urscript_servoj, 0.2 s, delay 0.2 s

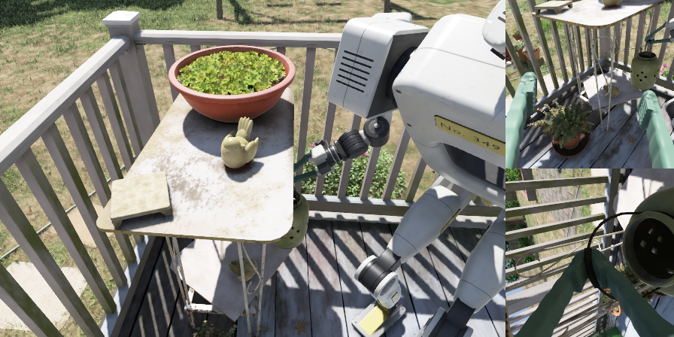R joints -40 25 -11 133 53 -2 -66, 194 -491 615, 74 -46 -49, -46 20 -87, 0. L joints 80 58 -49 115 -40 30 -142, 516 121 817, -2 -97 -24, -97 8 -24, 124. Torso joints 217. Camera 819 101 1386, -48 -59 -64, -77 64 -2
servoj([-0.6980, 0.4380, -0.1967, 2.3220, 0.9218, -0.0416, -1.1545]) # right
rq_move(255) # right
servoj([1.3886, 1.0175, -0.8609, 2.0125, -0.6959, 0.5253, -2.4870]) # left
rq_move(0) # left
set_torso([0.217])

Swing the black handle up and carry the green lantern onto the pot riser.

servoj([-0.8072, 0.5827, -0.2492, 2.2978, 0.8241, 0.0446, -1.1718]) # right
servoj([1.3880, 1.0182, -0.8611, 2.0121, -0.6957, 0.5258, -2.4879]) # left
